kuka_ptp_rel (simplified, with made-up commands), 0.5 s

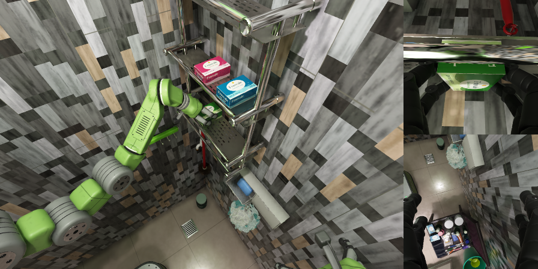R joints 8 57 66 7 135 150 132, 673 -206 1382, 28 24 -93, 94 -25 23, 126, tips 18 -74 147, 18 74 147, -18 74 147, -18 -74 147. L joints 18 42 43 45 156 110 41, 764 361 1292, 66 0 -76, 0 100 0, 58, tips 18 37 147, 18 -37 146, -18 -37 146, -18 37 146. Torso joints 835. Camera 465 -111 1892, 29 52 -80, 85 -53 -3

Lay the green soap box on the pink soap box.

R: PTP_REL {A1 0.02, A2 -0.10, A3 0.19, A4 -0.04, A5 -0.04, A6 0.07, A7 -0.06}
L: PTP_REL {A1 0.42, A2 1.72, A3 2.63, A4 0.06, A5 -1.39, A6 4.12, A7 -1.42}
L: GRIP(43.0)
